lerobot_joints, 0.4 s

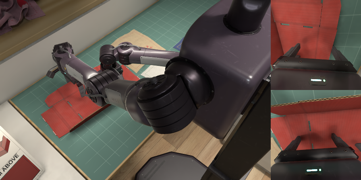R joints 21 -8 -24 64 -20 -85 51, 506 -6 15, 1 0 -100, 11 99 0, 110. L joints 48 -6 -8 26 -19 -82 -68, 605 117 33, -15 2 -99, 98 -11 -15, 110. Torso joints 820. Base. Camera -76 503 979, 39 -47 -79, -74 -67 3
{"right_j1.pos": 21.0, "right_j2.pos": -7.6, "right_j3.pos": -24.2, "right_j4.pos": 63.6, "right_j5.pos": -19.5, "right_j6.pos": -84.9, "right_j7.pos": 51.0, "right_grip.pos": 100, "left_j1.pos": 48.3, "left_j2.pos": -5.9, "left_j3.pos": -8.0, "left_j4.pos": 25.5, "left_j5.pos": -19.2, "left_j6.pos": -82.2, "left_j7.pos": -68.1, "left_grip.pos": 100, "t1.pos": 820.1, "forward.pos": 0.0, "left.pos": 0.0, "turn_left.pos": 0.0}

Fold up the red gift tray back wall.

{"right_j1.pos": 20.7, "right_j2.pos": -7.3, "right_j3.pos": -24.3, "right_j4.pos": 60.9, "right_j5.pos": -19.2, "right_j6.pos": -82.1, "right_j7.pos": 50.9, "right_grip.pos": 100, "left_j1.pos": 53.2, "left_j2.pos": -7.0, "left_j3.pos": -5.4, "left_j4.pos": 18.9, "left_j5.pos": -18.0, "left_j6.pos": -87.1, "left_j7.pos": -69.9, "left_grip.pos": 97, "t1.pos": 818.6, "forward.pos": -0.1, "left.pos": -0.1, "turn_left.pos": 0.0}
